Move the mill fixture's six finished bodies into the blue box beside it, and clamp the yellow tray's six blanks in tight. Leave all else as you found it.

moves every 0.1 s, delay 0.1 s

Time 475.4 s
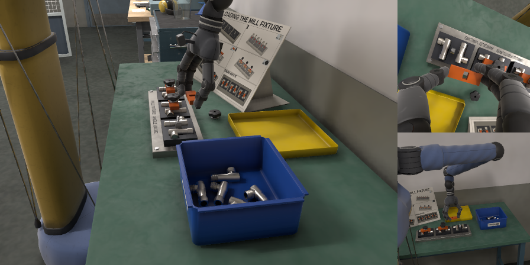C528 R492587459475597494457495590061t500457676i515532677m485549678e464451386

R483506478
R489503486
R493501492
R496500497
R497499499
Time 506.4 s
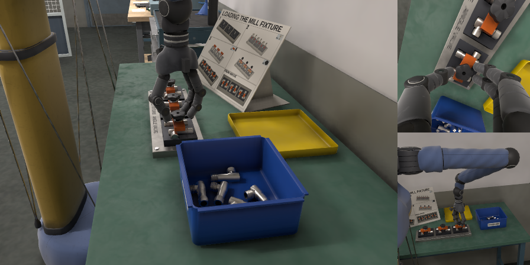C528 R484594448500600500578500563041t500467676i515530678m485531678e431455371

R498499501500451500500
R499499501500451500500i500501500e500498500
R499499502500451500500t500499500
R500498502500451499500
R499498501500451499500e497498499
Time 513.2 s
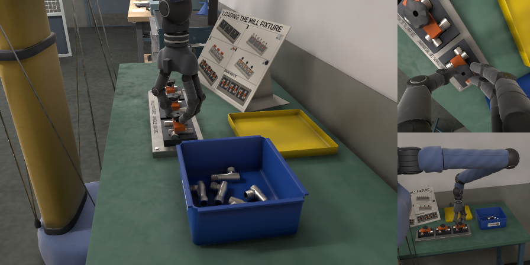C528 R484594448500600500585500447031t500470677i515524678m485524678e431456371

R499499501500478500500t500497500i500504500m500504500
R499499501500467499500t500496499i500506500m500508499
R498499501500458499500t500496499i500506500e498496499
R498498501500454500500t500499500m500504500
R500498501500452500500t500502500
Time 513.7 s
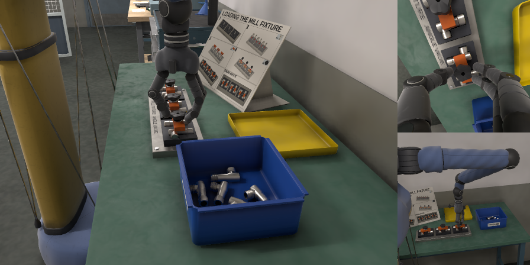C528 R484595448500600500599500489043t500465676i515530678m485531678e431455371

R499499501500451500500
R499499501500451500500
R499498501500451500500e500496499
R499498501500451499500
R499498501500452499500
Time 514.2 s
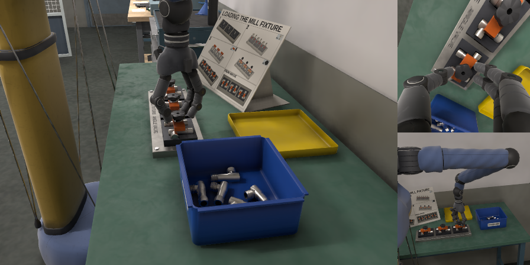C528 R484595448500600500571500570043t500466676i515532678m485533678e431455371

R499499501500452500500
R499499501500451500500e499498499
R499499502500451500500
R499498502500451499500
R499498501500452499500e498498500
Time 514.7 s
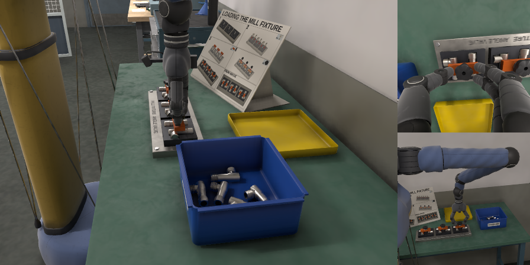C528 R484594448500600500490500599043t500466676i515532678m485533678e432454371

R499498501500452499500
R499499501500451500500
R499499501500451500500
R499498501500452500500e500498500
R499499501500452499500
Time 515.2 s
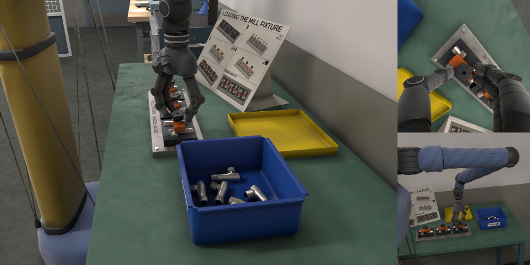C528 R484594449500600500416500554043t500466676i515532678m485533678e432454371

R499499501500451499500
R498498501500451499500e498498500
R499498501500451499500
R500498501500451499500
R499499501500452500500e501497500
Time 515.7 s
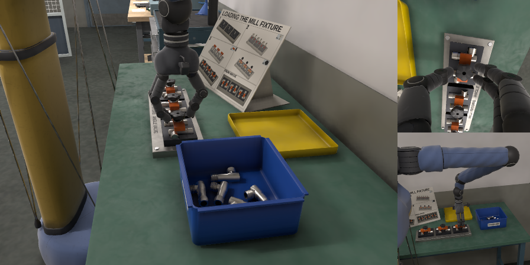C528 R484594448500600500405500468043t500466676i515532678m485533678e432453371

R499499501500452500500
R500498502500456499500
R499498501500461499500t500502500i500498500m500498500
R498498501500471500500t500510500i500490500m500489500
R498499501500481500500t500502500i500498500m500497500
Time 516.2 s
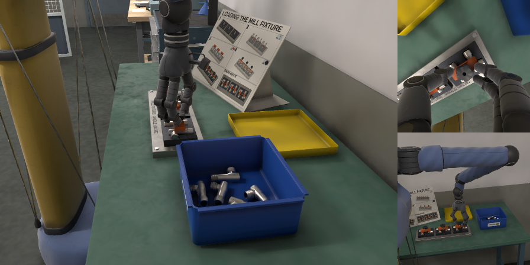C528 R485594448500600500459500409043t500467676i515532678m485532678e433452371

R499499501500490500500t500508498i500493498m500493498
Rt500514495i500491497m500491497
Rt500515495i500490497m500490497
Rt500515495i500491498m500490497
Rt500516494i500491497m500489496
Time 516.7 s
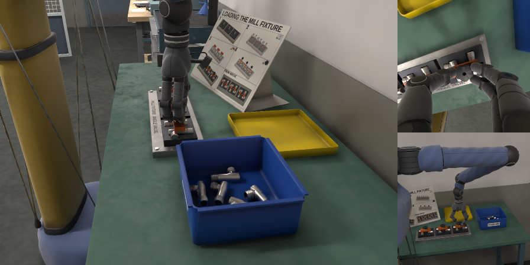C528 R484595449500600500477500403029t500473676i515524677m485525677e433452371

R499498501499507500500t500518494i500489497m500487496
R499498501499516500500
R499498501500528500500e498498499
R499498500500537500500i500488497
R499498500500544500500
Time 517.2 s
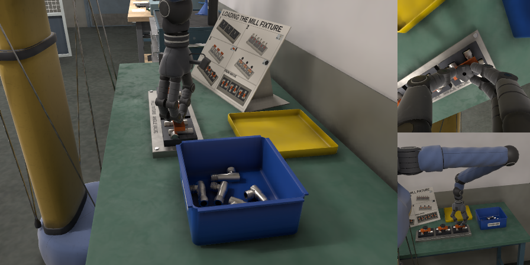C528 R484595449500600500450500414028t500473676i515524677m485525677e433452372

R498498501500547500500
R498498501500549500500e496500499
R499498501500549500500
R499498502500549500500
R499498502500549501500
